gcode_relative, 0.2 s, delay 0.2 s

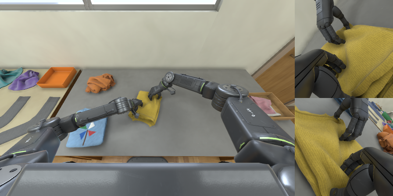R 537 -54 799, 0 0 -100, -15 99 0, 36, tips 14 15 105, 18 65 105, 4 62 105, -11 58 102, -23 59 92. L 447 61 802, 0 0 -100, -87 50 -1, 60, tips 13 -3 104, 18 -76 106, 4 -76 105, -11 -76 102, -23 -76 91. Base. Head 0 54. Camera 125 0 1386, 58 0 -81, 0 -100 0

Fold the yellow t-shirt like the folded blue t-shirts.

T1 G91 G1 X6.4 Y5.9 Z0.0 A0.0 B0.0 C5.1 S34.7
T2 G91 G1 X-1.8 Y-2.8 Z-0.9 A0.2 B0.3 C5.0 S55.5
T2 M100 (thumb) 0.0 -5.8 1.0
T2 M100 (index) 0.0 -1.0 -1.1
T2 M100 (middle) 0.0 -0.6 -0.3
T2 M100 (ring) 0.0 3.9 0.0
T2 M100 (little) 0.4 4.6 0.8
